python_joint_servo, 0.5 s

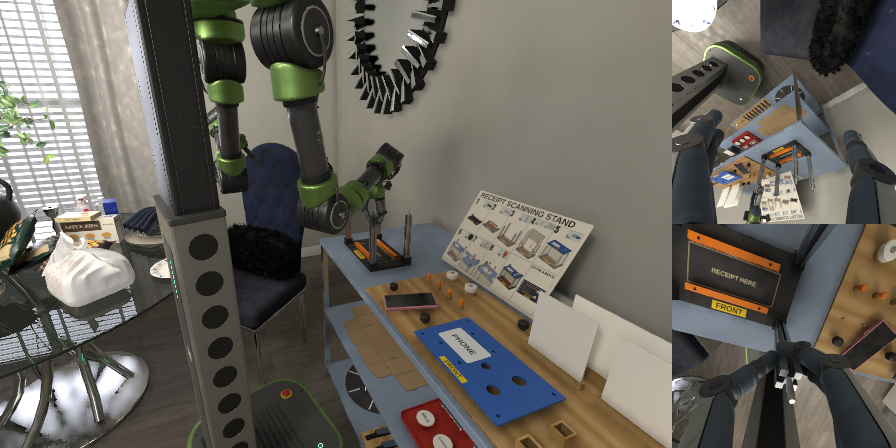R joints -19 6 105 36 -99 111, 467 -26 193, 3 -6 -100, 12 -99 6, 3, tips 0 -13 143, 12 0 144, -12 14 146. L joints 81 8 123 44 -109 159, 241 562 323, 16 -29 -94, 88 48 0, 126, tips 0 75 145, 12 -74 147, -12 -74 147. Torso joints 761. Base. Camera -252 -845 582, 53 78 -34, 82 -57 -2
right.servo_j([-0.338, 0.107, 1.826, 0.625, -1.722, 1.942])
right.gripper.move(0.003)
right.move_thumb(0.000, -0.013, 0.143)
right.move_index(0.012, 0.000, 0.144)
right.move_middle(-0.012, 0.014, 0.146)
left.servo_j([1.406, 0.147, 2.140, 0.776, -1.900, 2.774])
left.gripper.move(0.126)
left.move_thumb(0.000, 0.075, 0.145)
left.move_index(0.012, -0.074, 0.147)
left.move_middle(-0.012, -0.074, 0.147)
torso.move(0.761)
base.move(0.000, 0.000, 0.000)

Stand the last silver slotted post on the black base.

right.servo_j([-0.340, 0.118, 1.765, 0.623, -1.689, 1.920])
right.gripper.move(0.000)
right.move_thumb(0.000, 0.005, 0.135)
right.move_index(0.012, -0.003, 0.143)
right.move_middle(-0.012, -0.016, 0.128)
